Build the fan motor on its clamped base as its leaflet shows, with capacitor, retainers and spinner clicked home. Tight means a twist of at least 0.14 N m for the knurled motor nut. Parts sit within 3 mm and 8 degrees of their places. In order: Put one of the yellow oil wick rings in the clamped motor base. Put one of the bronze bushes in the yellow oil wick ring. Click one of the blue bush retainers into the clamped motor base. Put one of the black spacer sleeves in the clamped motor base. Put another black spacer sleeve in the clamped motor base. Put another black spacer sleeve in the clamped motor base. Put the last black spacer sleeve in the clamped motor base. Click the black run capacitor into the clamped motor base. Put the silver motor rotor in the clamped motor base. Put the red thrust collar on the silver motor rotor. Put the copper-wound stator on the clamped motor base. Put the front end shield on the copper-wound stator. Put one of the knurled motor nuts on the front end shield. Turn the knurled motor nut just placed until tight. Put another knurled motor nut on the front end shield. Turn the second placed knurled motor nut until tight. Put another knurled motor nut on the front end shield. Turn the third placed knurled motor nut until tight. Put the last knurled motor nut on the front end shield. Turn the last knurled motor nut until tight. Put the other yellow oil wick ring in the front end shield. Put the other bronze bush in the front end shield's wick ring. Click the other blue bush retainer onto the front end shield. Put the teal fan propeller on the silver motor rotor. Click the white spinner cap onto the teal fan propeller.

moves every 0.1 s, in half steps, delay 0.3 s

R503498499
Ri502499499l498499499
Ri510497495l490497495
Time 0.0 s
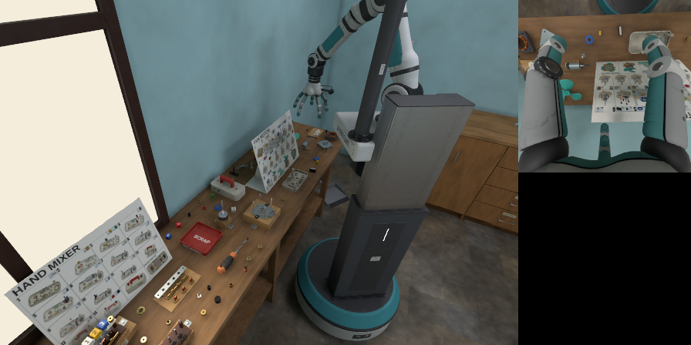C536 R571651599500600500400500493158t500410647i585472647m553573647r447573647l415472647e617517541

Ri519494489l481494489
Ri518494489l482494489
Ri516495489l484495489
Ri512496491l488496491
hold
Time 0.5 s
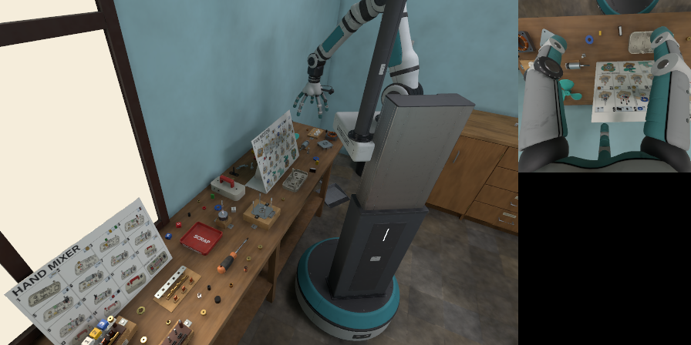C536 R571651599500600500400500493158t500410647i598468640m553573647r447573647l402468640e617517542

hold
hold
R503504497
R503516497e500518500
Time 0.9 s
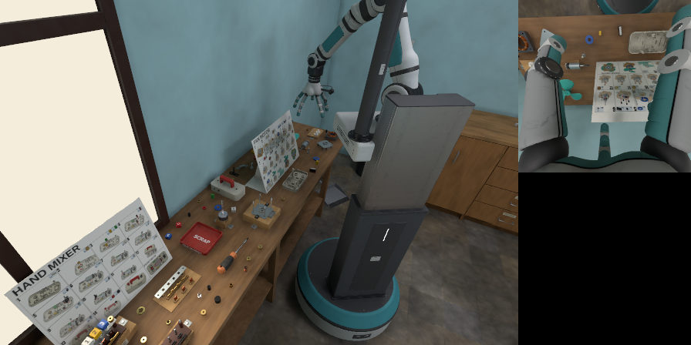C536 R571651599500600500400500493158t500410647i613463629m553573647r447573647l387463629e617517542

R501524498e501530498
R501522498e501528498
R503510499e500514500
hold
hold
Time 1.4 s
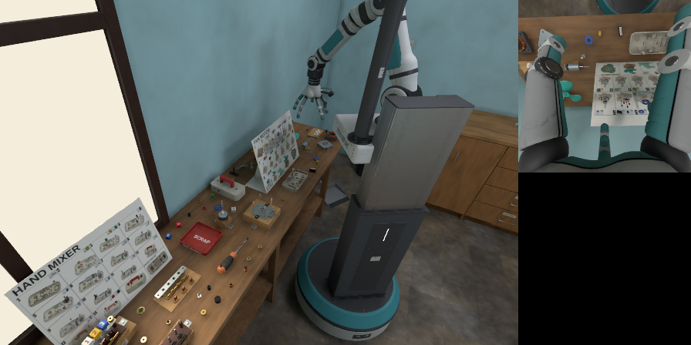C536 R571655599500600500400500493158t500410647i613463629m553573647r447573647l387463629e617521542

hold
hold
R514504520
R529510544498502499500
R545516571497504497500
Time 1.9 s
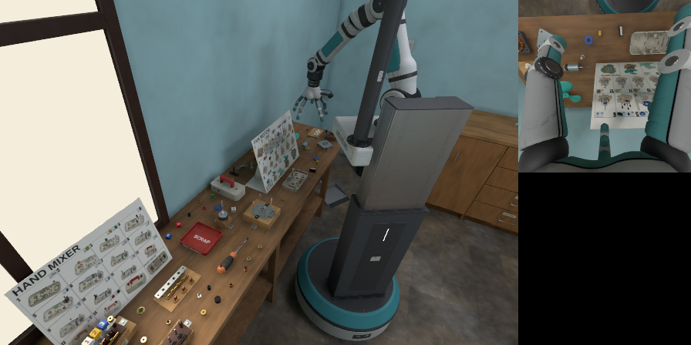C536 R571656599500600500400500493158t500410647i613463629m553573647r447573647l387463629e617522541

R558520590498506495500
R566524603496508494500
R568524608496508492500
R570526611496508492500
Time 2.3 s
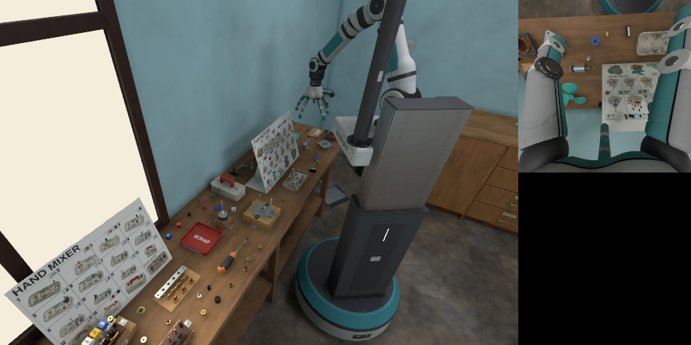C536 R577658608501600498400501494158t500410647i613463629m553573647r447573647l387463629e617525548

R568524608496510492500
R566524603498508493500
R562522596500506494500
R550516576499504496500
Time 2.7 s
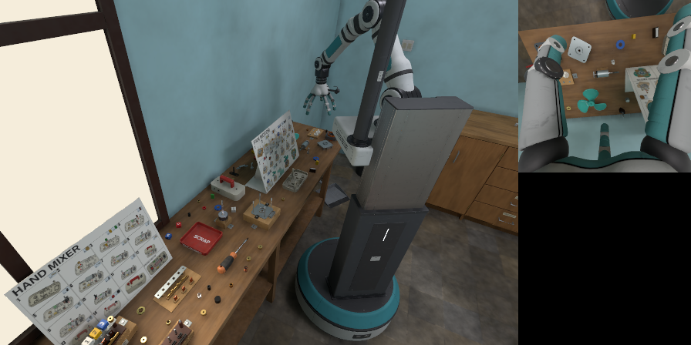C536 R591664632506600494400506500158t500410647i613463629m553573647r447573647l387463629e618535565

R535510552501502496500
R517504525501502498500
hold
hold
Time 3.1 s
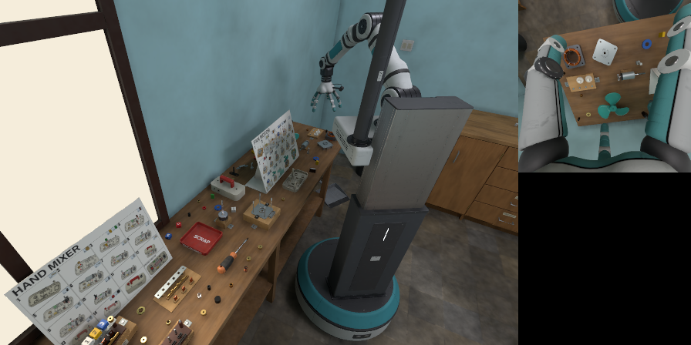C536 R605669653509599491401510505158t500410647i613463629m553573647r447573647l387463629e622548579

hold
R503498499
R504498499
R505496498
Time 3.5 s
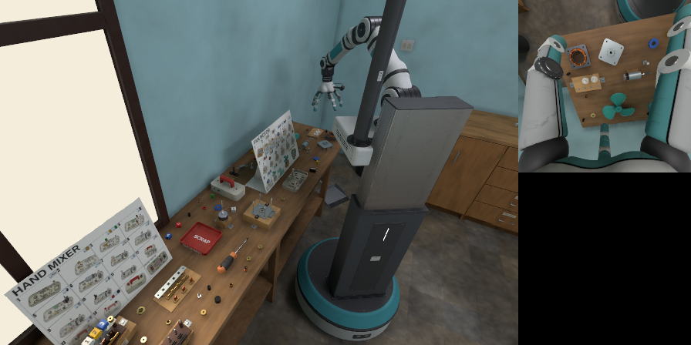C536 R607670657510599491401511506158t500410647i613463629m553573647r447573647l387463629e622551581

hold
hold
hold
R490498480500498500500
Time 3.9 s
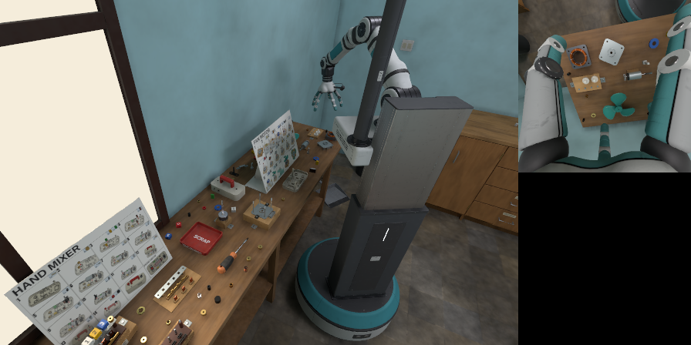C536 R607670657510599491401511506158t500410647i613463629m553573647r447573647l387463629e623551581

R479498457500496500500
R465498435502494501500
R454496419502492501500
R446496405500490500500
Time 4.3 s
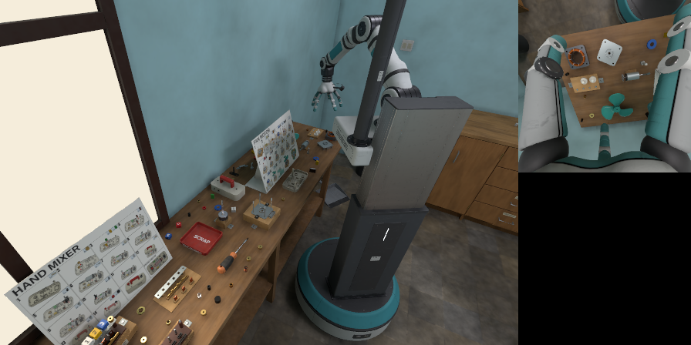C536 R605670654511599491401511505158t500410647i613463629m553573647r447573647l387463629e622550580

R442498399500490500500
R445498403500490500500
R452498412498490499500
R462498432497494501500
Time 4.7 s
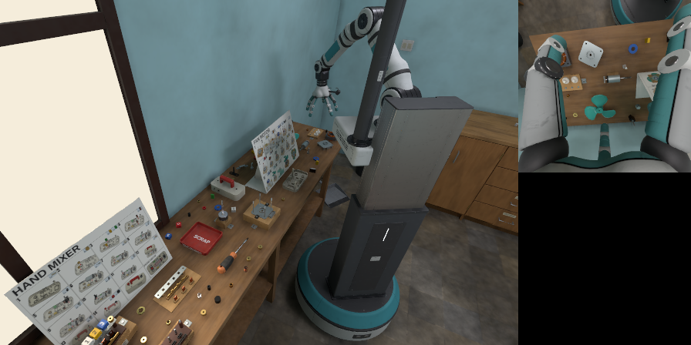C536 R594670635511599493401511498158t500410647i613463629m553573647r447573647l387463629e617541571

R474498453499496502500
R489500475
R499498491
hold
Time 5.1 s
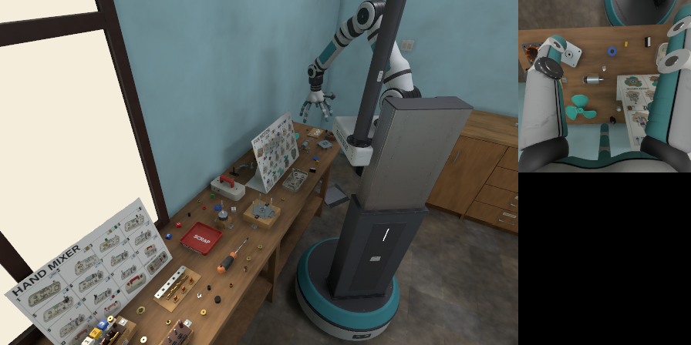C536 R583670618512599493401511492158t500410647i613463629m553573647r447573647l387463629e612535561

hold
R499474497
R492448497
R478424497501500503500
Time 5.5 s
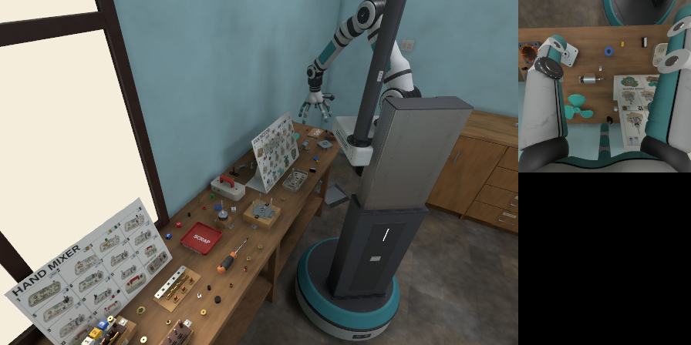C536 R582670617512599493401511492158t500410647i613463629m553573647r447573647l387463629e612534560

R460414495501500504500
R425432495502500505500
R393462493502500505500
R376486491502500505500
